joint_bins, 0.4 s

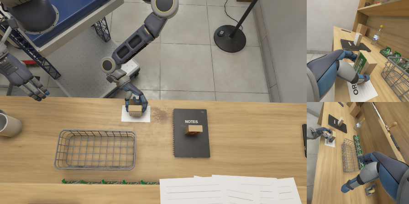R joints 14 1 -28 146 81 24 -116, 492 -288 1025, 0 0 -100, 100 0 0, 81, tips 13 -10 103, 18 89 104, 3 90 105, -11 90 102. L joints 20 98 52 115 -7 -89 17, 708 -88 794, 66 -65 -38, -70 -71 -1, 49, tips 13 -11 105, 20 -72 105, 6 -72 105, -9 -34 51. Torso joints 560. Camera 903 -210 1571, -20 25 -95, 70 72 4

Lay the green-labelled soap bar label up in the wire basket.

128 128 128 128 128 128 128 255 128 128 128 128 128 128 128 128 128 128 128 128 130 117 133 136 139 134 122 109 128 127 127 128 128 128 128 128 128 128 127 126 128
